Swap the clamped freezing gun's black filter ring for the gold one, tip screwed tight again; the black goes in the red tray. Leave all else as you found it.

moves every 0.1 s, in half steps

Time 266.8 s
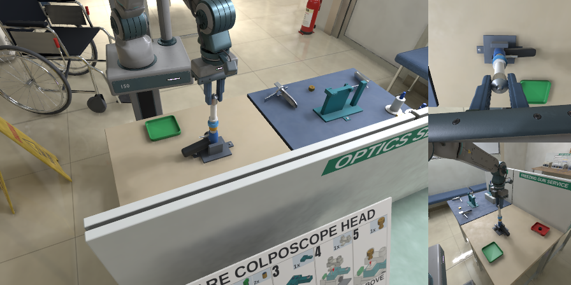C546 R499614401500600500412500452023e448528467

R499500502500546500500
R499500502500592500500
R499500502500614500500
R499500502500614500500
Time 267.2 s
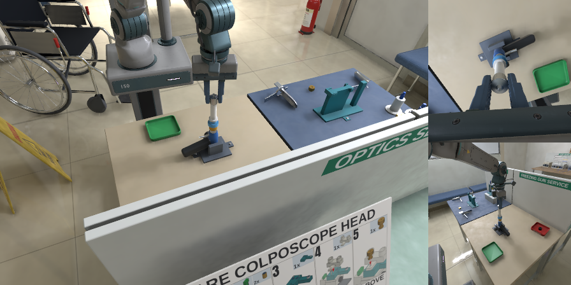C546 R499614401500600500400500502023e450528468

R500500500499616502500e523502517
R500500500499616502500
R500500500499616502500
R500500500499614502500
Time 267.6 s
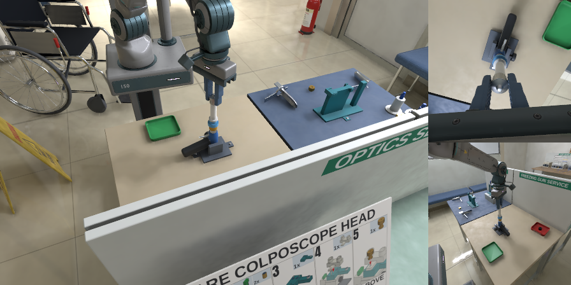C546 R499614401501600500433500575023e454529472

R500500500499614502500
R500500500499616502500e525506516
R500500500500616500500
R500500500500616500500
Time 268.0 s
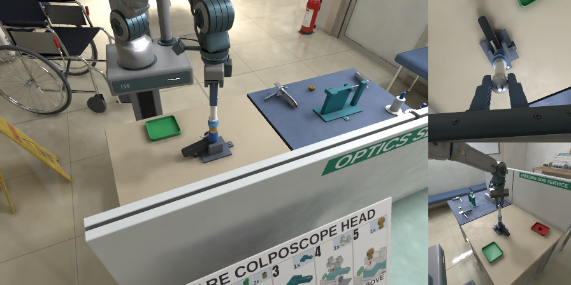C546 R499614401500600500509500600023e458529475

R500500500500616500500
R500500500500616500500e528510515
R501500498500614500500
R501500498500614500500
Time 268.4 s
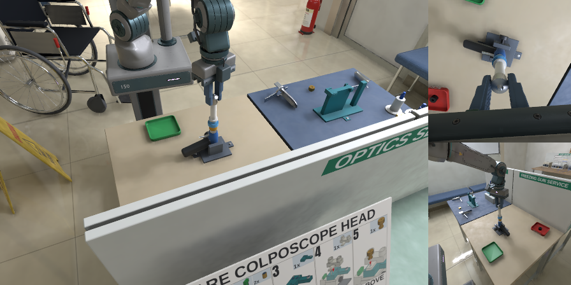C546 R499614402500600500579500561023e463531478

R501500498500616500500
R501500498500616500500
R501500498500616500500
R501500498500614500500e533516515
